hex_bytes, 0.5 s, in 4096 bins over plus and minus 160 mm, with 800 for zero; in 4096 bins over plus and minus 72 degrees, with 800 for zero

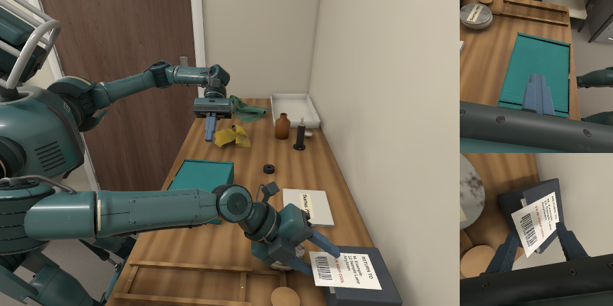R 157 441 354, 79 61 -7, 61 -79 -6, 58. L -68 375 735, -12 64 -76, -98 3 18, 0. Base. Camera 539, -1 50 86, 100 2 0

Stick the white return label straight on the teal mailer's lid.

8027FD7F8800800800EAF800800800800800800F7A800800800
